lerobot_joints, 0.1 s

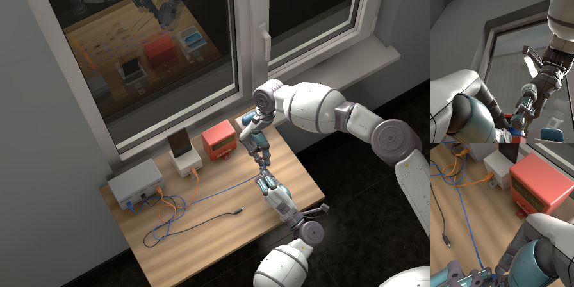R joints 121 17 -119 47 135 -73 -2, 846 -82 74, -72 5 -70, 62 50 -60, 0, tips 22 41 154, 25 64 155, 9 55 83. L joints 68 16 -75 88 -70 -82 133, 808 -67 66, 97 -13 -20, -24 -53 -82, 0, tips 21 -46 153, 25 -67 155, 9 -54 89. Torso joints 398. Base. Camera 81 417 1946, 43 -19 -88, -51 -86 -7
{"right_j1.pos": 121.0, "right_j2.pos": 17.2, "right_j3.pos": -118.7, "right_j4.pos": 46.9, "right_j5.pos": 134.9, "right_j6.pos": -73.4, "right_j7.pos": -2.4, "right_grip.pos": 0, "right_thumb_x.pos": 21.9, "right_thumb_y.pos": 41.0, "right_thumb_z.pos": 153.7, "right_index_x.pos": 25.3, "right_index_y.pos": 63.7, "right_index_z.pos": 154.7, "right_middle_x.pos": 9.0, "right_middle_y.pos": 54.6, "right_middle_z.pos": 83.1, "left_j1.pos": 67.6, "left_j2.pos": 16.2, "left_j3.pos": -75.0, "left_j4.pos": 87.7, "left_j5.pos": -70.1, "left_j6.pos": -82.0, "left_j7.pos": 133.4, "left_grip.pos": 0, "left_thumb_x.pos": 21.2, "left_thumb_y.pos": -45.8, "left_thumb_z.pos": 153.3, "left_index_x.pos": 24.6, "left_index_y.pos": -67.4, "left_index_z.pos": 154.9, "left_middle_x.pos": 8.7, "left_middle_y.pos": -53.7, "left_middle_z.pos": 88.7, "t1.pos": 397.7, "forward.pos": 0.0, "left.pos": 0.0, "turn_left.pos": 0.0}

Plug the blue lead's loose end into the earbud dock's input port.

{"right_j1.pos": 121.0, "right_j2.pos": 17.2, "right_j3.pos": -118.6, "right_j4.pos": 47.0, "right_j5.pos": 134.9, "right_j6.pos": -73.5, "right_j7.pos": -2.4, "right_grip.pos": 0, "right_thumb_x.pos": 21.9, "right_thumb_y.pos": 40.0, "right_thumb_z.pos": 153.7, "right_index_x.pos": 25.3, "right_index_y.pos": 64.7, "right_index_z.pos": 154.7, "right_middle_x.pos": 9.0, "right_middle_y.pos": 54.6, "right_middle_z.pos": 82.1, "left_j1.pos": 67.6, "left_j2.pos": 16.2, "left_j3.pos": -75.0, "left_j4.pos": 87.8, "left_j5.pos": -70.0, "left_j6.pos": -82.0, "left_j7.pos": 133.4, "left_grip.pos": 0, "left_thumb_x.pos": 22.3, "left_thumb_y.pos": -53.4, "left_thumb_z.pos": 151.5, "left_index_x.pos": 25.7, "left_index_y.pos": -59.8, "left_index_z.pos": 152.6, "left_middle_x.pos": 8.7, "left_middle_y.pos": -53.8, "left_middle_z.pos": 85.6, "t1.pos": 397.7, "forward.pos": 0.0, "left.pos": 0.0, "turn_left.pos": 0.0}
